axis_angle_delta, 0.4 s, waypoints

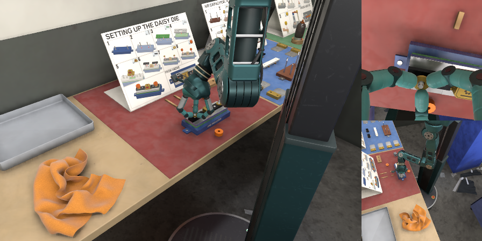R 204 -147 51, 0 -1 -100, -74 -67 1, 16, tips 0 -16 136, 14 8 136, -14 8 136. Base. Camera 24 685 656, 22 -78 -59, -96 -29 3

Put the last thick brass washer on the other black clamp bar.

position: 0.0 0.0 -0.8; gripper: 1.3; thumb: 0.0 0.0 0.0; index: 0.0 0.0 0.0; middle: 0.0 0.0 -0.1
base: 0.0 0.0 0.0
